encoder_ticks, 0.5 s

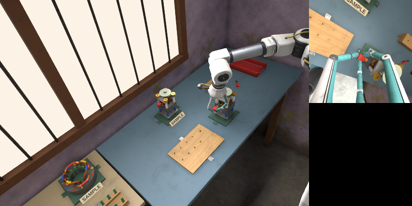R joints 109 48 -105 100 -93 84 -38, 565 -217 138, 17 -13 -98, -2 -99 13, 16, tips 0 -13 200, 12 6 200, -15 5 200. Torso joints 313. Base. Camera 95 497 1004, 59 -43 -68, -69 -71 -15
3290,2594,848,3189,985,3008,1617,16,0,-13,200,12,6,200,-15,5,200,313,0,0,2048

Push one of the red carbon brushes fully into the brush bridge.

3280,2594,854,3140,1027,3022,1596,1,0,-12,201,7,5,198,-10,4,199,313,0,0,2048
